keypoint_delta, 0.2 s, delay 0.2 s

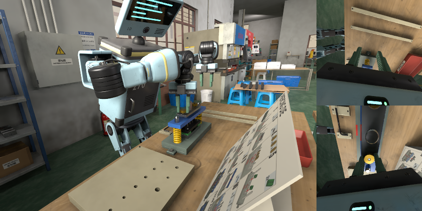R 96 218 659, 0 100 0, 95 0 -31, 28. L 278 164 946, 1 100 0, 80 -1 -60, 45. Base. Camera 377, -2 28 96, 100 6 0

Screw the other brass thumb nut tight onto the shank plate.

R500501499495500450508500551 L500500500500501500500501500 B500500500
